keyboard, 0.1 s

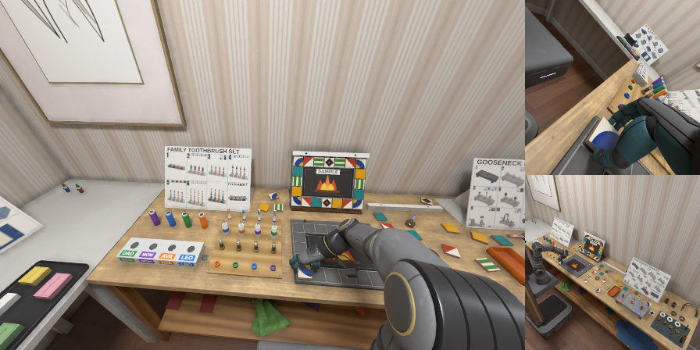R 138 583 306, -2 100 0, -100 -2 8, 39, tips 13 13 105, 17 64 105, 3 65 105. Base. Camera 615, 0 55 83, 100 0 0

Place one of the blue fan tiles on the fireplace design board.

> f2 w1 x15
